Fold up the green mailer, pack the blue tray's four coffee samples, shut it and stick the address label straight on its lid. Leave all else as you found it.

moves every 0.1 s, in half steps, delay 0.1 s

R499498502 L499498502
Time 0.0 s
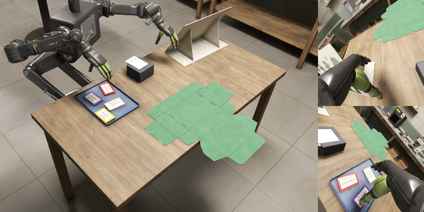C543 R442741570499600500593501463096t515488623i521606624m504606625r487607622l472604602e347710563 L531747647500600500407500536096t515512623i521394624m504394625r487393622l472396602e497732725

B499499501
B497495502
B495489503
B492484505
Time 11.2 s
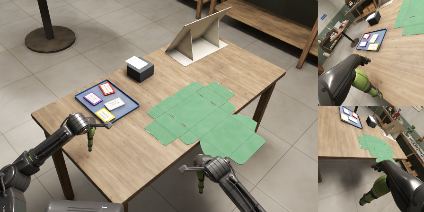C543 R553741415500600499497501600096t515488623i521606624m504606625r487607622l472604602e597710329 L447747464500600500505500400096t515512623i521394624m504394625r487393622l472396602e389732402

B506468514
B507464516
B507461518
B508457520
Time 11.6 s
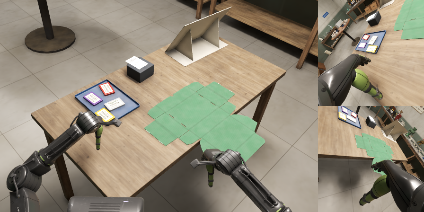C543 R563741422500600499492501600096t515488623i521606624m504606625r487607622l472604602e610710338 L455747467500600500509500400096t515512623i521394624m504394625r487393622l472396602e399732402

B509454522
B510450523
B510447524
B511444525
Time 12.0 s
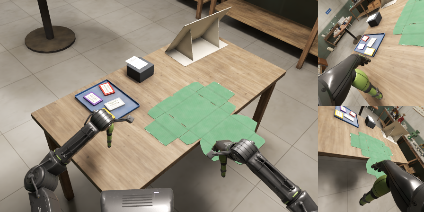C543 R576741433500600499486501599096t515488623i521606624m504606625r487607622l472604602e628710352 L465747470500600500516500401096t515512623i521394624m504394625r487393622l472396602e413732402

B512442527
B512440528
B512439529
B513437529
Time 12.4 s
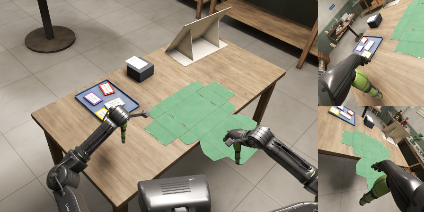C543 R592741448500600499477501597096t515488623i521606624m504606625r487607622l472604602e649710371 L478747476500600500524500403096t515512623i521394624m504394625r487393622l472396602e431732403

B514435530
B514433531
B513432531
B513432531
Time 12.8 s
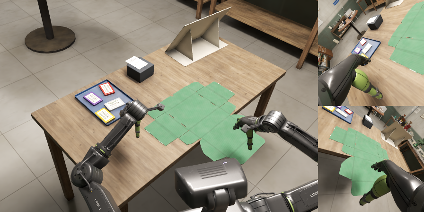C543 R607741466500600499469501595096t515488623i521606624m504606625r487607622l472604602e671710394 L491747484500600500533500405096t515512623i521394624m504394625r487393622l472396602e451732407

B514432531
B514433531
B514434531
B514434531
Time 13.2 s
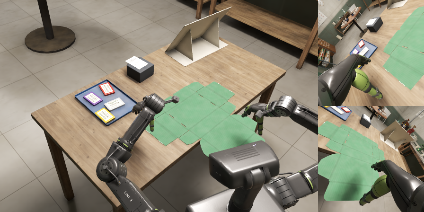C543 R622741486500600499460501592096t515488623i521606624m504606625r487607622l472604602e692710421 L505747493500600500541500409096t515512623i521394624m504394625r487393622l472396602e472732413

L499498497 B513434530
B513436530
B513438529
B512440528
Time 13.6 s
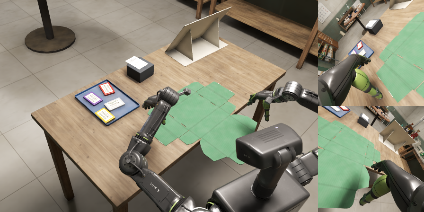C543 R634741507500600499451501587096t515488623i521606624m504606625r487607622l472604602e710710448 L517747503500600500550500413096t515512623i521394624m504394625r487393622l472396602e491732420

B511442526
B511444525
B511447524
B510450523
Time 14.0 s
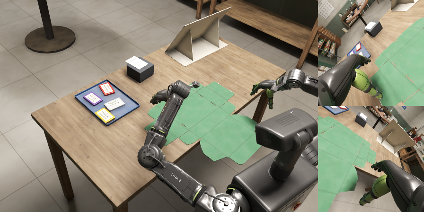C543 R643741526500600500445501583096t515488623i521606624m504606625r487607622l472604602e724710474 L526747512500600500556500417096t515512623i521394624m504394625r487393622l472396602e508732428

B509453522
B508457520
B508460519
B507464517
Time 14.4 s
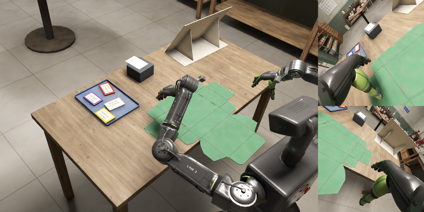C543 R649741541500600499439501580096t515488623i521606624m504606625r487607622l472604602e733710496 L534747521500600499562500421096t515512623i521394624m504394625r487393622l472396602e521732435

B506468515
B505473512
B504476511
B504480509
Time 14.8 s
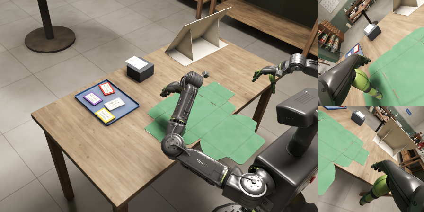C543 R652742552500600499436501577096t515488623i521606624m504606625r487607622l472604602e739710511 L538747526500600499565500424096t515512623i521394624m504394625r487393622l472396602e530732441

B503485507
B502490505
B501494503
hold
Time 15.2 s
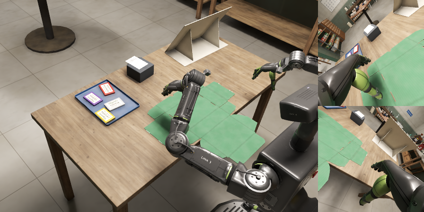C543 R654742557500600499435501576096t515488623i521606624m504606625r487607622l472604602e741710519 L540747529500600499566500425096t515512623i521394624m504394625r487393622l472396602e534732444

hold
hold
hold
hold
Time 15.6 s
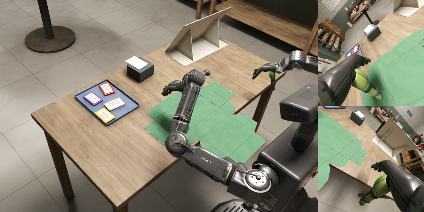C543 R654741557501600500435501576096t515488623i521606624m504606625r487607622l472604602e742710519 L540747529500600500566500425096t515512623i521394624m504394625r487393622l472396602e534732444

R501496498 L501496498
R499488497e500492500 L499488497e500490500
R499476497e500480500 L499478496e500480500
R499466497e500468500 L499466496e500468500
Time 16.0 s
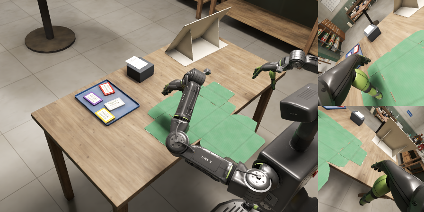C543 R654740557500600500435501576096t515488623i521606624m504606625r487607622l472604602e742709519 L540745529500600499566500425096t515512623i521394624m504394625r487393622l472396602e535731444

R499456496e500460500 L499456497e501460503
R501446496e501452498 L501446498e503452503
R501448498e501452498 L501448498e501452503
R499452497e500456500 L501452498e500456500
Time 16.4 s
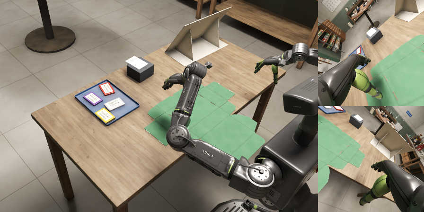C543 R654730557501600500435501576096t515488623i521606624m504606625r487607622l472604602e741700519 L540736529500600499566500425096t515512623i521394624m504394625r487393622l472396602e535723444

R499454497e499458502 L499456497e500458500
R499454497e500460500 L499456497e500458500
R499458497e500464500 L499460496e500460500
R501462496e500466500 L501462496e500464500
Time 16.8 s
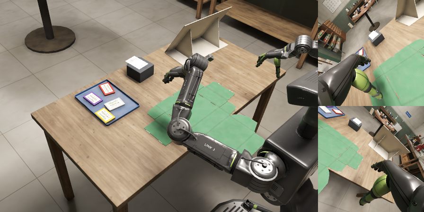C543 R654722557501600500435501576096t515488623i521606624m504606625r487607622l472604602e741691519 L540727529500600499566500425096t515512623i521394624m504394625r487393622l472396602e535713444

R501462496e502466501 L501462496e500464500
R499460496e500462500 L501460498e501462503
R499462497e500462500 L499462497e502464501
R499460497e500464500 L499460497e500462500
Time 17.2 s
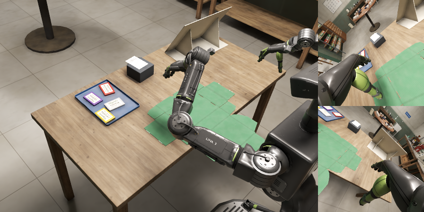C543 R654714557501600500435501576096t515488623i521606624m504606625r487607622l472604602e741683519 L540719529500600499566500425096t515512623i521394624m504394625r487393622l472396602e535705444

R501462496e501466503 L499462496e500464500
R501458496e502462501 L501458496e500460500
R499454497e500458500 L501456498e501458503
R499458497e499460502 L499458497e501460503
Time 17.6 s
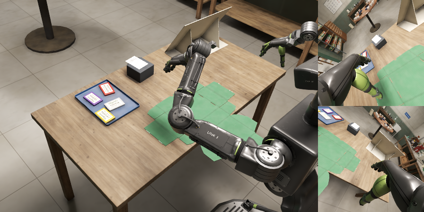C543 R654704557500600500435501576096t515488623i521606624m504606625r487607622l472604602e742674519 L540710529500600500566500425096t515512623i521394624m504394625r487393622l472396602e535697444

R499464496e501466503 L499464496e500464500
R501470496e503470503 L501470496e499466497
R501482498e501482503 L501484496
hold
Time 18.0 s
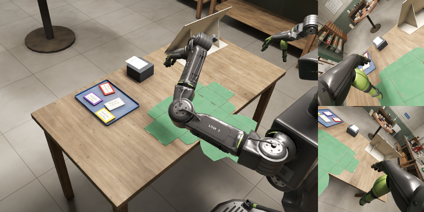C543 R654697557500600500435501576096t515488623i521606624m504606625r487607622l472604602e742666519 L540703529500600500566500425096t515512623i521394624m504394625r487393622l472396602e534688444

hold
hold
hold
L499496497
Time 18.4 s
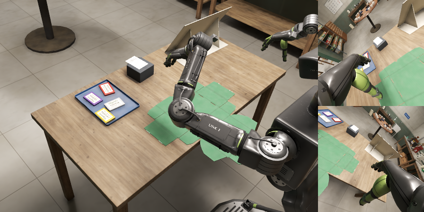C543 R654697557500600500435501576096t515488623i521606624m504606625r487607622l472604602e742666519 L540703529500600499566500425096t515512623i521394624m504394625r487393622l472396602e534688444

B503499502
B512498508
B521496515
L494502505 B524495517
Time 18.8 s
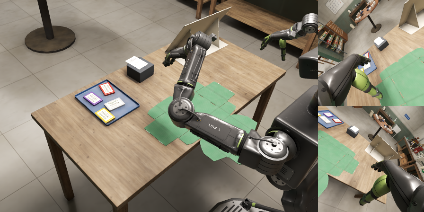C543 R651697559500600500433500575096t515488623i521606624m504606625r487607622l472604602e740666522 L537702529500600500568500426096t515512623i521394624m504394625r487393622l472396602e533688445

B517496512
hold
hold
hold
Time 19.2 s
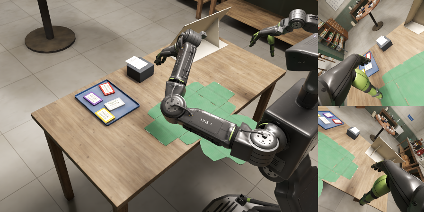C543 R642698567501600499431502573096t515488623i521606624m504606625r487607622l472604602e733666532 L530704534501600499570499428096t515512623i521394624m504394625r487393622l472396602e529688447

hold
hold
hold
hold
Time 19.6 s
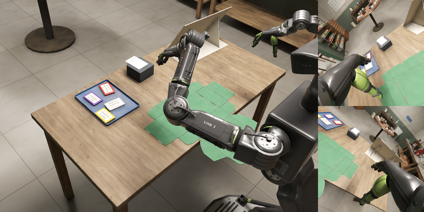C543 R644697564500600500431500573096t515488623i521606624m504606625r487607622l472604602e733666531 L531702531500600500570500428096t515512623i521394624m504394625r487393622l472396602e529688447

hold
hold
hold
hold
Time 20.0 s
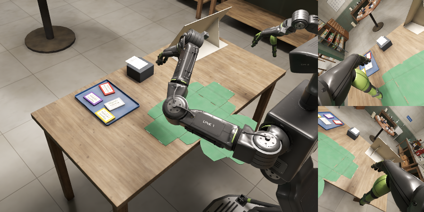C543 R644697565500600500431501573096t515488623i521606624m504606625r487607622l472604602e733666531 L531703532500600500570500428096t515512623i521394624m504394625r487393622l472396602e529688447

R500504500498498499500 L498500499
R502510501497494497500
R503516499493488496500
R504522499489484494500
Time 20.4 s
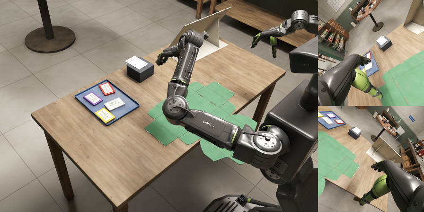C543 R644698565501600498430502571096t515488623i521606624m504606625r487607622l472604602e733667532 L531703532500600499570500428096t515512623i521394624m504394625r487393622l472396602e529688447

R506530500487480494500e495530517
R509538499485476493500e493542521
R509544497483470495500e496548520
R509552497482464497500e497552518
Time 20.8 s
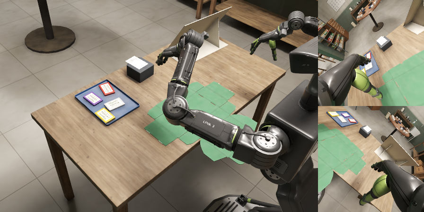C543 R646706565508599488419513557096t515488623i521606624m504606625r487607622l472604602e732673535 L531703532500600499570500428096t515512623i521394624m504394625r487393622l472396602e529688447

R513558493479460500500e495554515
R515562492478458504500e494560513
R516566488478454510500e493566510
R517570485476452516500e495572503
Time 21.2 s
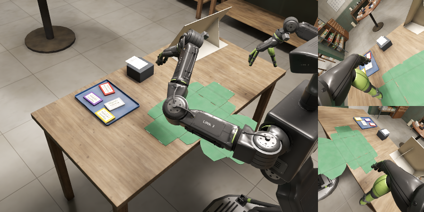C543 R648719564512596475406519527096t515488623i521606624m504606625r487607622l472604602e731685539 L531703532500600500570500428096t515512623i521394624m504394625r487393622l472396602e529688447

R519572481477454520500e496572499
R519574481479456527500e496572492
R519580474479456533500e498576487
R520576471481460540500e498574480
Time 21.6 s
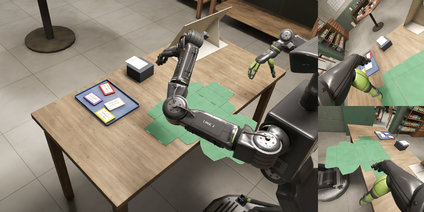C543 R652735561506592462401503490096t515488623i521606624m504606625r487607622l472604602e730702538 L531703532500600499570500428096t515512623i521394624m504394625r487393622l472396602e529688447

R520572469484466545500e500572473
R521572467486472550500e499570468
R520570464490478551500e499568464
R520564464492486552500e499562462
